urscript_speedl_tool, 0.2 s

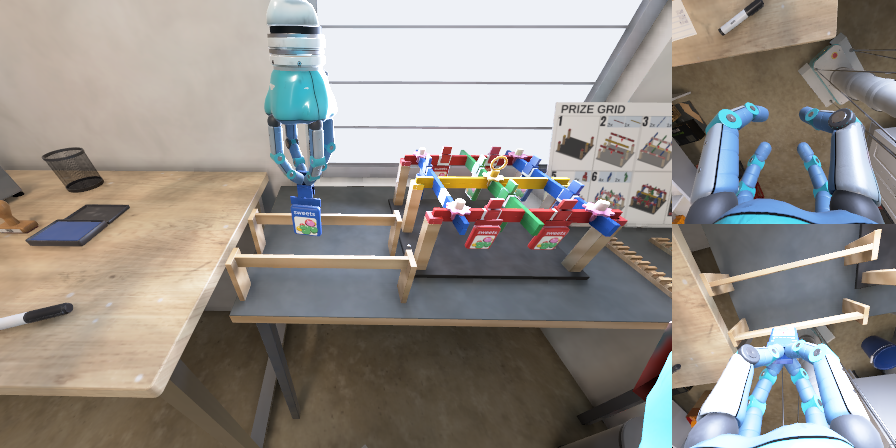R -43 154 312, -1 100 -2, 54 -1 -84, 5, tips 0 -9 123, 10 0 122, 0 9 123, -10 0 123. L -393 59 11, 0 100 0, 82 0 58, 48, tips 0 31 123, 31 0 123, 0 -31 123, -31 0 123. Base. Head -32 38. Camera 1141, 0 62 79, 100 0 0

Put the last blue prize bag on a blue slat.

speedl(in_tool([0.252, -0.066, -0.021, 0.01, -0.02, 1.03]), a=5) # right
rq_move(255) # right
set_thumb([0.000, 0.000, 0.000]) # right
set_index([0.000, 0.000, 0.000]) # right
set_middle([0.000, 0.000, 0.000]) # right
set_ring([0.000, 0.000, 0.000]) # right
speedl(in_tool([0.000, 0.000, 0.000, 0.00, 0.00, 0.00]), a=5) # left
rq_move(158) # left
set_thumb([0.000, 0.000, 0.000]) # left
set_index([0.000, 0.000, 0.000]) # left
set_middle([0.000, 0.000, 0.000]) # left
set_ring([0.000, 0.000, 0.000]) # left
set_base([0.000, 0.000, 0.00])
set_head([0.00, 0.00])
